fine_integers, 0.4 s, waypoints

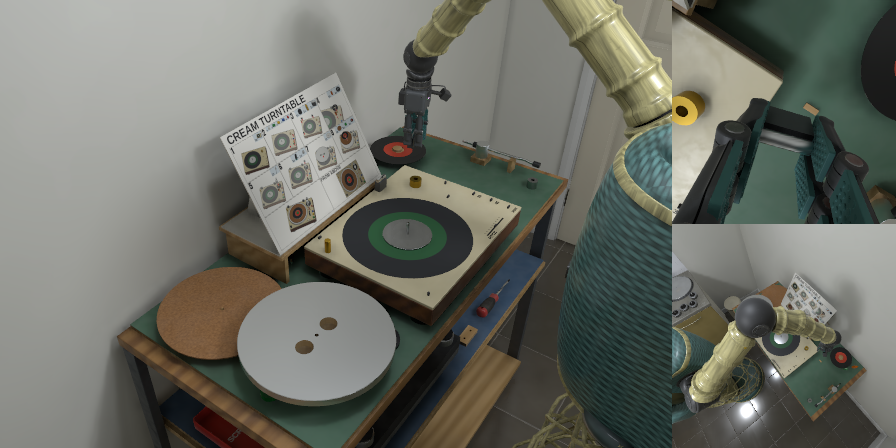R 767 -402 189, 0 0 -100, 29 -96 0, 33. Base. Camera 18 947 1042, 48 -64 -60, -80 -60 -1
76701,-40215,18905,31085,4534,20,3259,0,0,0

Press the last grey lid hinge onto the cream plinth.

76762,-25944,18713,31280,2961,-18,0,-3,0,-1
